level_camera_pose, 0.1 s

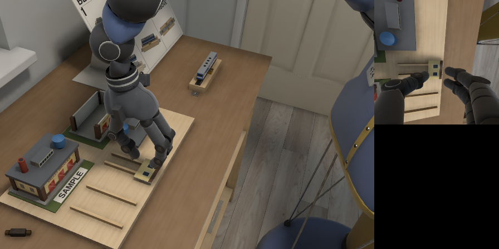R -55 589 556, 21 98 -7, 90 -22 -37, 34, tips 0 -29 177, 15 28 178, -15 28 178. Camera 667, 4 67 74, 100 -6 0
R486647389521598493590478463034t500500500i500500500m500500500

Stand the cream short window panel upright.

R487652389520598493591479464035
